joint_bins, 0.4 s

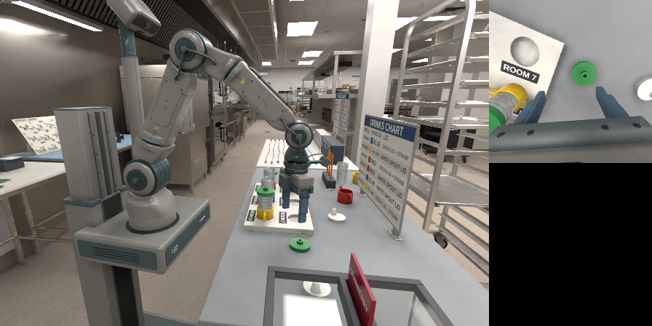R joints -3 20 2 113 -1 48 -29, 506 37 100, -1 1 -100, 55 -83 -1, 82. Torso joints 499. Base. Camera 537 -639 422, -25 93 -26, 97 25 0

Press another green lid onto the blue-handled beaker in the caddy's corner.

136 151 126 121 128 112 118 190 128 128 128 128
